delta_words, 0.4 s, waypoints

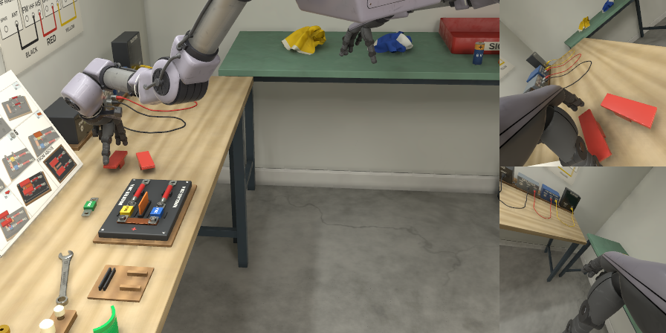R 318 521 1737, 0 100 0, -64 0 77, 96, tips 15 -12 123, 26 105 124, 5 106 125, -16 106 122, -40 102 103. L -377 656 1391, 0 100 0, -14 0 -99, 96, tips 15 12 123, 26 -104 125, 5 -106 125, -11 -40 66, -27 -38 59. Base. Camera 704, -1 46 89, 100 3 0

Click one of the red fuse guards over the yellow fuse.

R right 0 L down 19 away 1 tipaway 0t500500500i500499500m500500500r500500500l500500500
